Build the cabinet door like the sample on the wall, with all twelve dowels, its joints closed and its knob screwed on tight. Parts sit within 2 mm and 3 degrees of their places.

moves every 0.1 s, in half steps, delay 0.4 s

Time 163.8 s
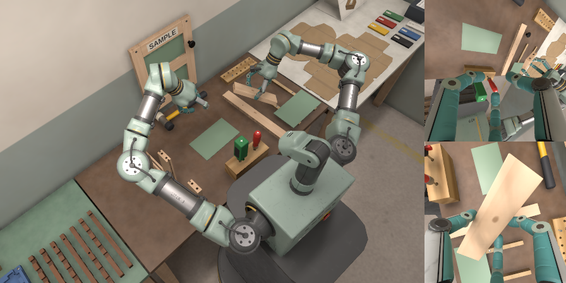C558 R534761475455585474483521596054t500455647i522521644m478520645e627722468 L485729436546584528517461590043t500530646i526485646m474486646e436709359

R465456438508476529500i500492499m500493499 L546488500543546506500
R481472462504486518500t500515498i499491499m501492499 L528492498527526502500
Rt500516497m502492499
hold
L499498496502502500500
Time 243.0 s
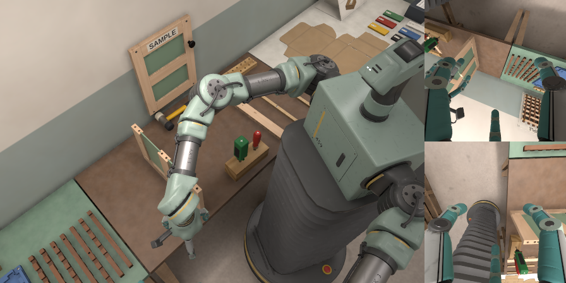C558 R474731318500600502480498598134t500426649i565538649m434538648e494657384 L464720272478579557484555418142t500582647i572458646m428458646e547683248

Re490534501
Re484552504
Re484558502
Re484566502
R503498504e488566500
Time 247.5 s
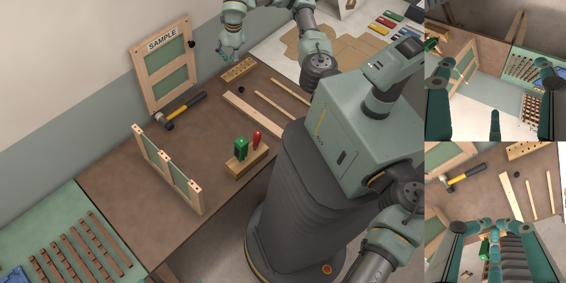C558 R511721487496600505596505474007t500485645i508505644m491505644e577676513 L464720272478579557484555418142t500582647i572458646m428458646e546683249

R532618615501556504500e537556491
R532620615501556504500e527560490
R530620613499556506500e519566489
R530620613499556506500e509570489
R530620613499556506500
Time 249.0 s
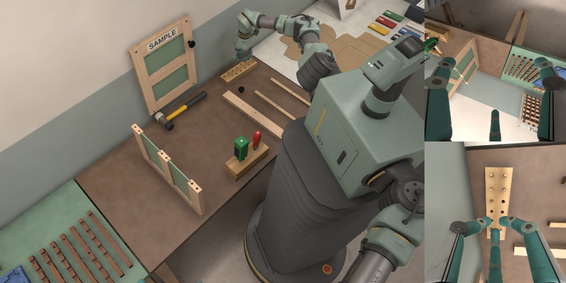C558 R527789556493600507515508401017t500483647i514508647m486508647e583712507 L464720272478579557484555418142t500582647i572458646m428458646e546682249

hold
hold
hold
hold
hold
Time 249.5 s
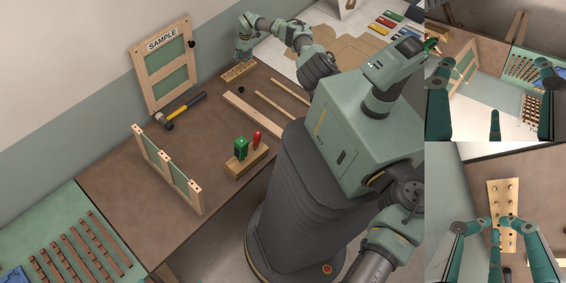C558 R528793561493599507508508401017t500483647i514508647m486508647e578714507 L464720272478579557484555418142t500582647i572458646m428458646e546682249

hold
R502496498
R502500498
R504514499
R506528499500502500500
R506536499
R504536497t500504500i496498500m503498500
R504526497t500505500i495497500m504498500
Rt500505500m504497500
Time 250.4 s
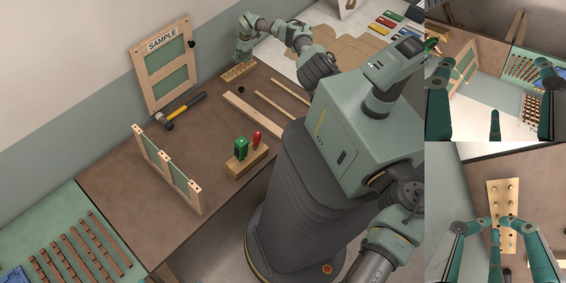C558 R528796561493599507508508401017t500483647i514508647m486508647e578716506 L464720272478579557484555418142t500582647i572458646m428458646e546682249

Rt500503499i496498498m504498498
Rt500508496i490494494m510494494
R502498500t500508496i490494494m510494494
R502494500t500508496i489494494m511494494 L503498504498502502500
R502476500t500510495i488493493m512493493 L493500523493514511500
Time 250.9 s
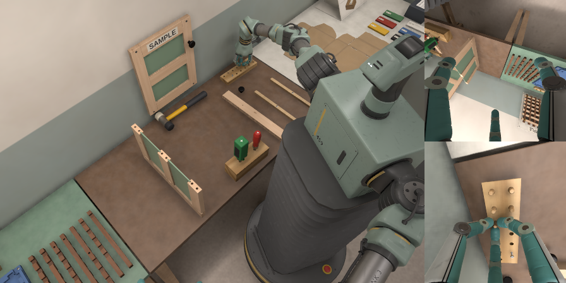C558 R529801560493599507507508401007t500488646i510506647m490506647e575718505 L464720272478579557484555418142t500582647i572458646m428458646e546682249

R502452498 L480504547485530524500
R497426490500498500500 L465508582475550538500
R489408477500496500500e540454515 L452512608464566549500
R470402446500490500500t500508496m511494494 L445514627459580556500
R452400416500484500500 L440514638456586559500
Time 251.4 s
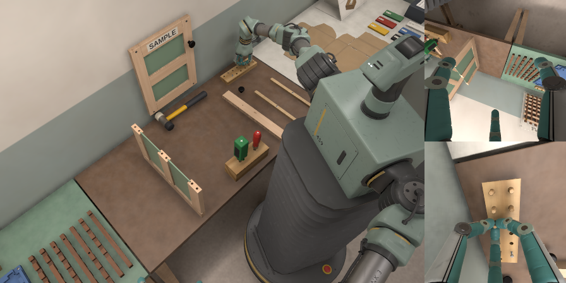C558 R529797560493599507507508401003t500490645i508504645m492505645e577717506 L462720276478580555473549417142t500582647i572458646m428458646e546682250

R441400393500480498500i489494494 L439514642454590559500
R433400380500478498500e510452513 L439514640451592557500
R432400374500478498500e494456513 L442512631453588551500
R430400373498478498500t500507496i490495494m510494494e480458513 L448510618458580544500
R430400374498478498500t500507497i491495495m509495495e466454515 L461508594467562535500
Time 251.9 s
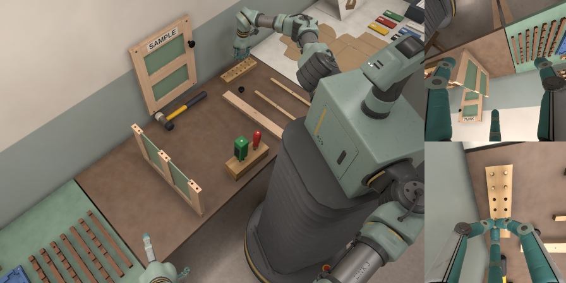C558 R522780550493599507514508401003t500490646i508504645m492505645e585707508 L451724299475585546425512435142t500582647i572458646m428458646e536683260

R430400374498476498500e454454515 L473506568475546524500
R432400374498476498500e439458513 L485502536484526514500
R432400372498476498500
R430402373498478500500t500506497i492496496m508495496 L501496504
R428406373500478500500i493496496m507496496 L504498499500502502500
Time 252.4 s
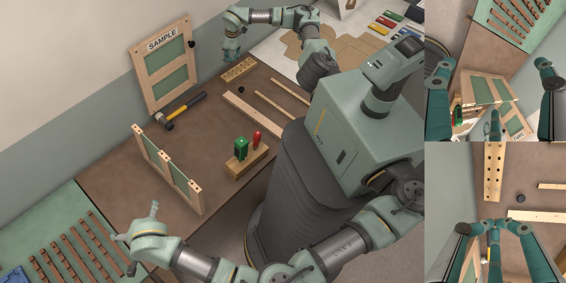C558 R508761526493600506529508405003t500490646i508504646m492505646e582698511 L441726321471589536405475483142t500582647i572458646m428458646e525681276

R423414371500478500500t500505497
R419422370500476498500i494496496m506496496
R413438367498476498500t500504498
R407452366498476498500t500505498
R402468364498476500500t500506497i492496496m508496496
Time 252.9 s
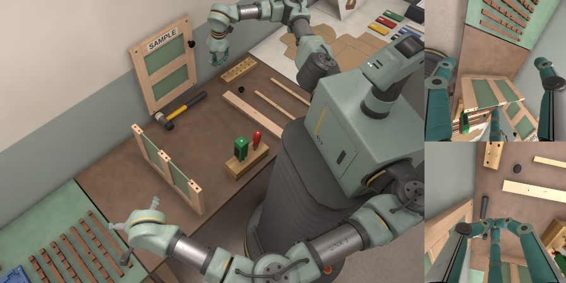C558 R493742501492600505544508410003t500490646i508505646m492505646e567690512 L440727323470589534405472489142t500582647i572458646m428458646e524680278

R398480365498476500500t500507496i491496495
R396488365498478500500e353446432
R392492366500478500500i492495495
R387494370500478500500t500506497m509495495
R384496375500478502500t500507497i491494495
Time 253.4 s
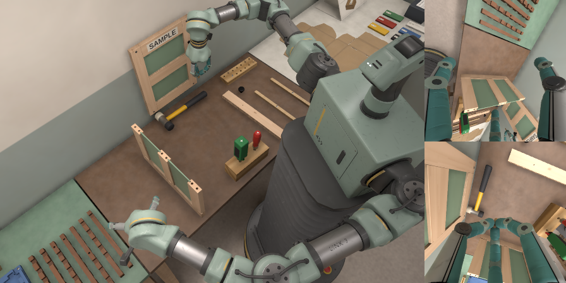C558 R472734472493600503559507420003t500490646i508505646m491505646e540680507 L440727323470589535405472489142t500582647i572458646m428458646e524680278

R378498380498478500500
R373498384498476502500
R368496391498476502500i491495495
R366496395498476502500
R374498405500478502500t500506497i492496495m508495495
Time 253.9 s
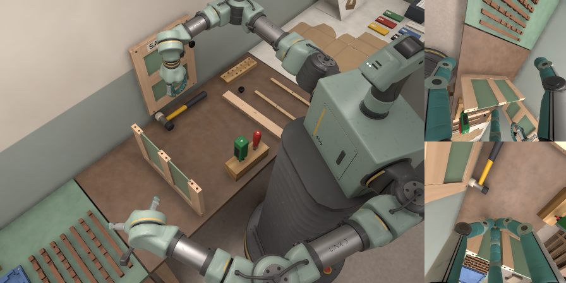C558 R451733449493600502569506428003t500490646i508504646m492505646e513671489 L440727323470589535405472489142t500582647i572458646m428458646e524680278

R385500413500480502500t500505497i493496496m507496496
R416510435500486502500
R448520459
R477518481
Rt500507497i492496495m508495495
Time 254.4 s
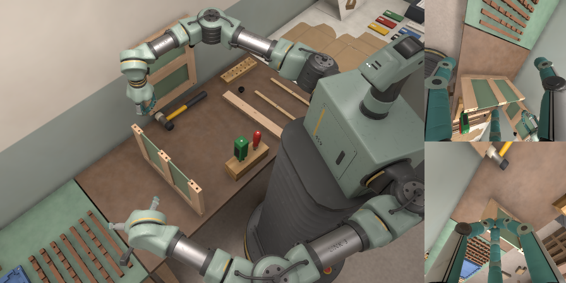C558 R424733429493600500580506440003t500490646i508505646m492505646e492670462 L440727323470589535405472489142t500582647i572458646m428458646e524680278

Ri491495495m509495495
R504498499
hold
R504498497i492495495m508495495
Rt500506497i492496496m508495496
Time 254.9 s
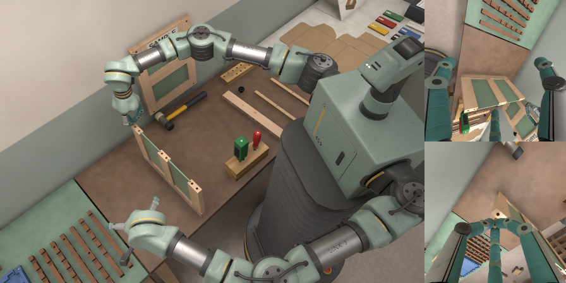C558 R417737424493600500582506443003t500490646i508504646m492504646e488673452 L440727323470589535405472489142t500582647i572458646m428458646e524680277

Ri493496496
Rm507496496
Rt500505497
hold
Ri494496496m506496496
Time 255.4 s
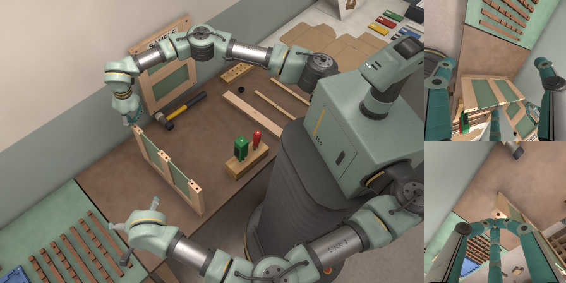C558 R417737424493600500582506443003t500490646i508505646m492504646e487673452 L440727323470589535405472489142t500582647i572458646m428458646e524680278

Ri493496496m507496496
Rt500507497i492496495m508495495
Ri491495495m509495495
Rt500508496m510495494
hold
Rm509495495
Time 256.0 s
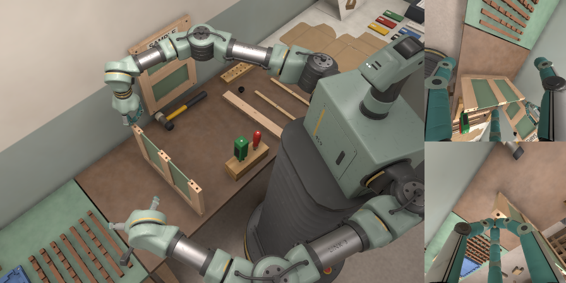C558 R417737424493600500582506443004t500490646i508504646m492504646e488673452 L440727323470589535405472489142t500582647i572458646m428458646e524680278

R506496497 L506496497
R505494493 L505496495
R507494491t500507497
L505496495
hold
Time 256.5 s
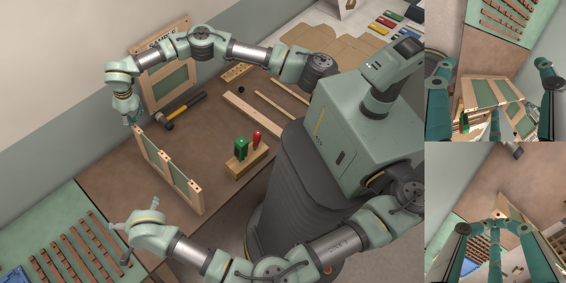C558 R417737424493600500582506443003t500490646i508504646m492505645e488673452 L440727323470589535405472489142t500582647i572458646m428458646e524680278

hold
Rt500506497i492496496m508495496 L506498499
Ri493496496m507495496
Rt500505497m507496496
R506502503m506496496
